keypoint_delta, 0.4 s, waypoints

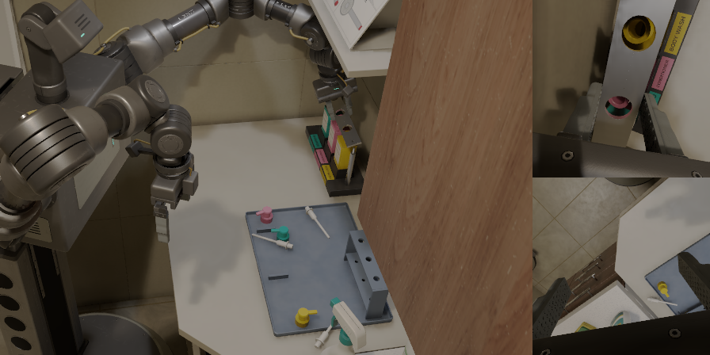R -121 959 940, 0 100 0, 24 0 97, 110. L 279 1134 1540, 30 95 6, -94 30 -18, 39. Base. Camera 1327, 4 67 74, 100 -6 0

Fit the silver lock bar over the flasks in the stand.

R500500500 L501504499537489506463513492 B500500500
